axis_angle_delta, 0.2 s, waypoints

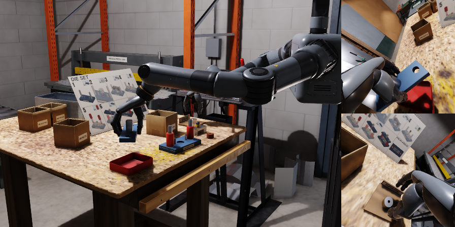R 567 -283 77, 0 0 -100, 87 -49 0, 62, tips 17 7 123, 27 86 125, 6 86 125, -13 40 67. L 707 323 138, -1 0 -100, -98 -19 0, 48, tips 17 -13 124, 26 -78 125, 6 -77 125, -15 -77 121. Base. Camera 313 1459 499, 20 -95 -24, -98 -21 0

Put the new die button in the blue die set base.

right position: -0.1 -0.4 -0.9; rotation: -0.08 -0.22 -0.97 1.1; thumb: 0.0 0.0 0.0; index: 0.0 0.0 0.0; middle: 0.0 0.0 0.0; ring: 0.0 0.0 0.0
left position: -0.2 -0.1 0.5; rotation: 0.59 -0.81 -0.07 0.1; gripper: 3.3; thumb: 0.3 -3.4 -0.8; index: -0.2 2.0 -0.4; middle: 0.0 1.1 -0.3; ring: 0.0 0.4 -0.1
